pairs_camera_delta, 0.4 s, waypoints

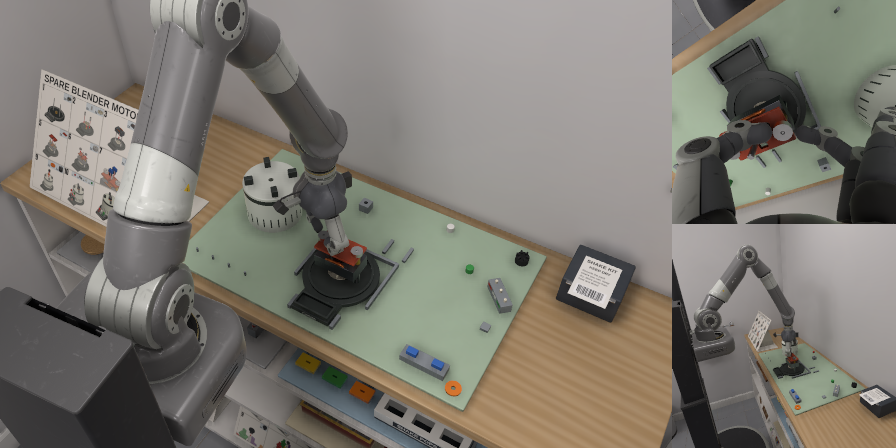R -25 27 1452, 2 69 73, -48 -63 61, 29, tips 0 -27 158, 30 122 159, 0 25 160, -30 125 157. Base. Camera 1197, -2 -68 -73

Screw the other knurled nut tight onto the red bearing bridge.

position x=+0 y=+0 z=+0 rotation rx=+0.0 ry=+0.3 rz=+0.4 grip=-6 thumb thumb_x=+0 thumb_y=+5 thumb_z=+0 index index_x=+0 index_y=+2 index_z=-2 middle middle_x=+0 middle_y=-4 middle_z=+0 ring ring_x=+0 ring_y=+0 ring_z=+0
